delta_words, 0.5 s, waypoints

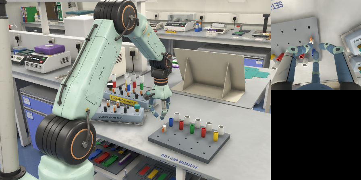R 93 538 1052, 0 100 1, -22 -1 98, 20, tips 0 -18 146, 16 9 146, -16 9 147. Base. Camera 635, -1 37 93, 100 4 0

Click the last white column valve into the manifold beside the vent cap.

R right 15 down 23 near 9 cw 1 close 1t500500500i500500500m500500499
